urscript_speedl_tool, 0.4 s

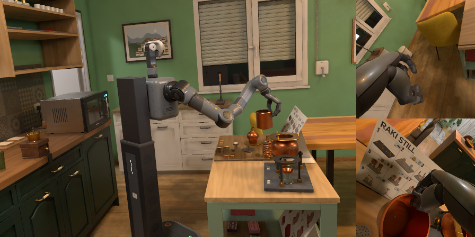R 552 424 2027, -17 99 4, 96 17 -21, 0, tips 16 40 123, 24 53 124, 6 53 125, -13 47 121. L -42 408 2620, 0 100 0, -81 0 -59, 17, tips 17 -23 108, 26 -69 109, 6 -44 75, -13 -40 67. Base. Camera 1464, -2 20 98, 100 8 0

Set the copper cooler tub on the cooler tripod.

speedl(in_tool([-0.155, -0.006, -0.170, 0.01, 0.03, 0.06]), a=5) # right
rq_move(255) # right
set_thumb([0.000, 0.000, 0.000]) # right
set_index([0.000, 0.000, 0.000]) # right
set_middle([0.000, -0.003, -0.001]) # right
set_ring([0.000, 0.000, 0.000]) # right
speedl(in_tool([0.000, 0.000, 0.000, 0.00, 0.00, 0.00]), a=5) # left
rq_move(210) # left
set_thumb([0.000, 0.000, 0.000]) # left
set_index([0.000, 0.000, 0.000]) # left
set_middle([0.000, 0.000, 0.000]) # left
set_ring([0.000, 0.000, 0.000]) # left
set_base([0.000, 0.000, 0.000])
